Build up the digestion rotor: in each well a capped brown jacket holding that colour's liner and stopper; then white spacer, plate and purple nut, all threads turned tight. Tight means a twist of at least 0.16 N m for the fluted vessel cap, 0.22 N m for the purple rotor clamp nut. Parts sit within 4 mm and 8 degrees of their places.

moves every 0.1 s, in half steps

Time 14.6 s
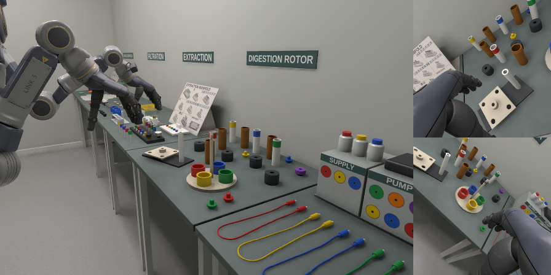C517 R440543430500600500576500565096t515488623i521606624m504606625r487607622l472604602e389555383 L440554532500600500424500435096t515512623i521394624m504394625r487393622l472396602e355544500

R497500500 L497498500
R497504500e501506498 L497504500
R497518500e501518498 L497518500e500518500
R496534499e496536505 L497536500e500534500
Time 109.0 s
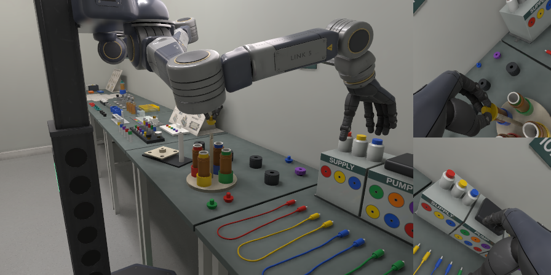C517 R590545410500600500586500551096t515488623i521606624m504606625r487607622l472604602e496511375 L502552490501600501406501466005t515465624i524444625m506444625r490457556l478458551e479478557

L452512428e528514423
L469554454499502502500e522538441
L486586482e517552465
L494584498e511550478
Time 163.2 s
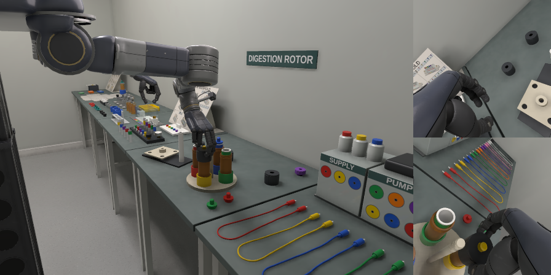C517 R498580481500600500553500415050t513513624i524578625m506578625r490541557l478541552e496508432 L434553579500600500407500464023t515472624i524434625m506434625r490460566l478461560e332495557

R498498499500432500500t501496500i500506500m500505500r500500502l501500502e512460481
R500498497500400500500t501498500r500500504l501498503
R498498496500392500500t501500500i499503500m500503500r500499504l501499505
R499500494500390500500r500500505
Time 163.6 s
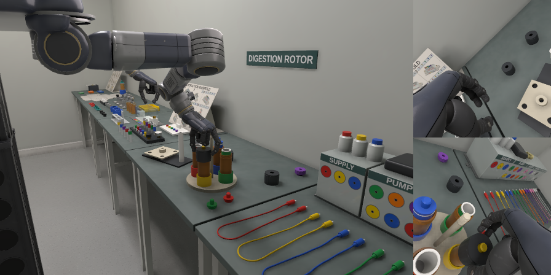C517 R498580481500600500596500472057t514510624i524583625m506582625r490540562l479539556e499500425 L434553578500600500407500464023t515472624i524434625m506434625r490460566l478461560e332495557

R500500497500390500500t501500500r500500504l500500503e516460422
R500498497500392500500t501506500i500495500m501495500r500500504l500500503e511454416
R500498497500392500500m501495500e504448415
R498498496503416500500i500495500
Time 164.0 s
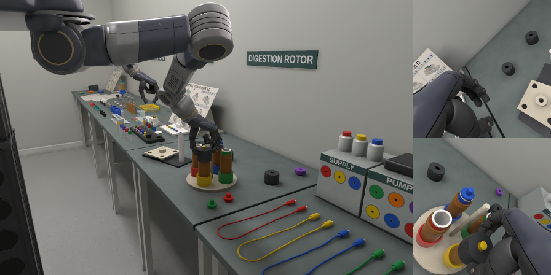C517 R498580481500600499586500550049t515515624i524579625m507579625r490540566l479539560e502490407 L434553578500600500407500464023t515472624i524434625m506434625r490460566l478461560e332495557

R498498496503458500500t500499500i500499500
R500504500t501514498i499493499m499494499r500501499l500500499
R503512500t502530494i499486498m499487497r500500497l501500497
R501512498500526500500t503540487i498480496m499482494e502520524
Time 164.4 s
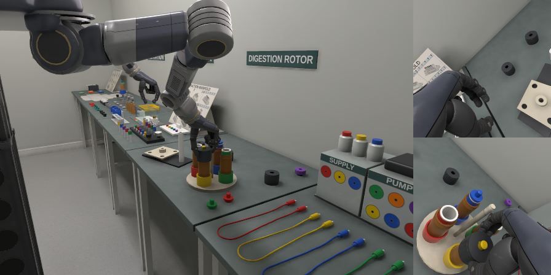C517 R497581481501600500582499558044t515517624i524577625m506576624r490540564l479539558e502489402 L434553578500600500407500464023t515472624i524434625m506434625r490460566l478461560e332495557

R501510498499570502500t503538488m500483495r500500497l501501497e502542557
R501510498499602502500t504537489i498480496m500482495r500500497e498556582
R501510498500612500500t504533491i498482497m500484496r500500497l500500498e492556587
R500510497500614500500t504529493i499486498m500487497r500500497l500500498e484558584
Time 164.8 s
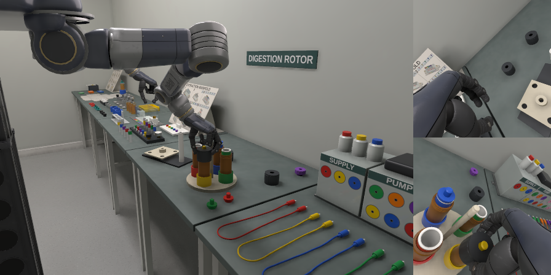C517 R498581481500600501599500490043t513517624i524576625m506576624r490540561l479540555e501498417 L433553579500600500407500464023t515472624i524434625m506434625r490460566l478461560e332495557

R499510494500614500500t505523495i499489498m500490498r500500497l500500498e480560573
R499510494497614500500t505516497i499492499m500493499l500501498e477554563
R498510496497614500500t504512498i499494499m500495499r500501498l500501498e475548556
R498506496498588499500t502506500i499497500m500498500r500500499l500500499e480534540
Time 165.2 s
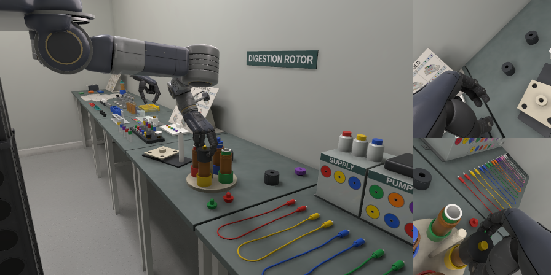C517 R498581481500600500561500420045t514516624i524576625m506576625r490540558l479541552e497508430 L434553578500600500407500464023t515472624i524434625m506434625r490460566l478461560e332495557

R496498495500544500500t499501500i500499500m500499500r500500501l500499501e492508517
R498494496t499500500i500501500m500501500
Rt499499500i500503500m500503500
R498496496500478500500t500498500i500504500m500504500e504478498
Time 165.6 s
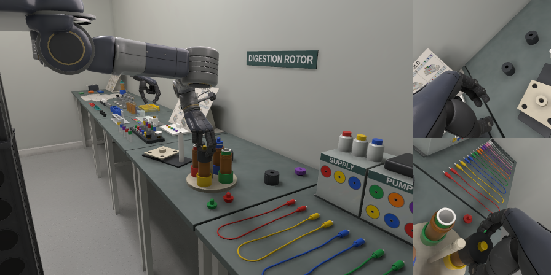C517 R498580481500600500553500415049t513514624i524579625m506579625r491540559l478540553e496509432 L434553578500600500407500464023t515472624i524434625m506434625r490460566l478461560e332495557

R497498498500432500500t501494500i500506500m500506500r500500502l501500502e511458486
R500498497500400500500t501496500i500504500r500500503l500500503
R498500496500392500500t501498500m500502500r500500504l500500503
R498500496500392500500r499501503l500500503
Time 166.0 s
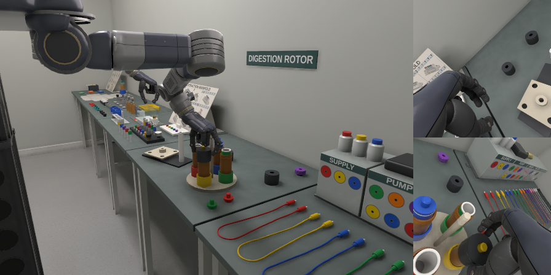C517 R498580481500600500593500463058t514510624i524583625m506583625r491540562l478540556e499501424 L433553579500600500407500464023t515472624i524434625m506434625r490460566l478461560e332495557

R500498497500390500500t501501500r499500503e516458422
R500498497500390500500t501506500i500495500m500495500r500500503l501499503e511452416
R500498497500392500500e504448415
R498498496500416500500t501505500i500495500m500495500r500500501l500500501
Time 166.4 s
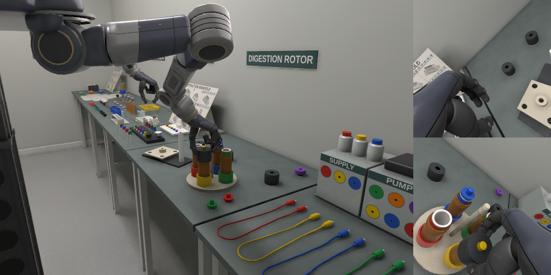C517 R498580481500600499586500550049t515514624i524579625m506579625r490540566l479539560e502490407 L434553578500600500407500464023t515472624i524434625m506434625r490460566l478461560e332495557

R500498497502460501500t500504500i500495500m500496500
R500504500502490501500t500506500i499496500m500498500
R500512500t501522496i499489498m500491498r500500498l500500498
R500514497500526500500t503536489i498482496m500485495r500500497l501500497e502522524
